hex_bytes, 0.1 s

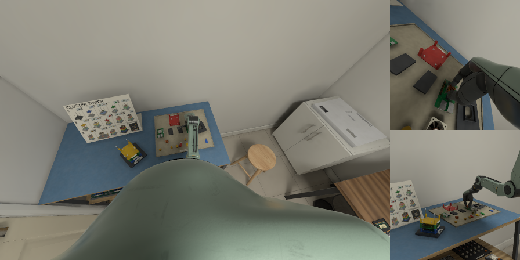R -47 875 592, 4 100 5, -21 -4 98, 4, tips 23 40 148, 25 72 151, 8 54 76, -13 51 67. Base. Camera 912, 0 85 53, 100 0 0

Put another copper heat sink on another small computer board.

800800800800800800FFF800800800800800800800800800800800800800800800
